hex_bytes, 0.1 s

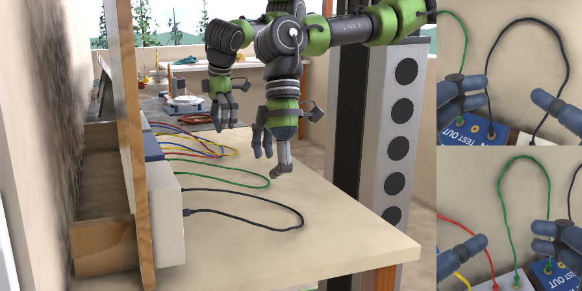R 4 276 1016, 6 92 -38, 32 -38 -87, 45, tips 0 -32 130, 12 31 131, -12 31 131. L 87 275 740, -15 94 31, 20 34 -92, 45, tips 0 32 130, 12 -30 131, -12 -30 131. Base. Camera 395, -1 30 95, 100 3 0

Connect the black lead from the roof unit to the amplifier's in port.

7E86E078C82E7FD81DA43800800800800800800800800800800800800800800800A4E800800800800800800800800800800800800
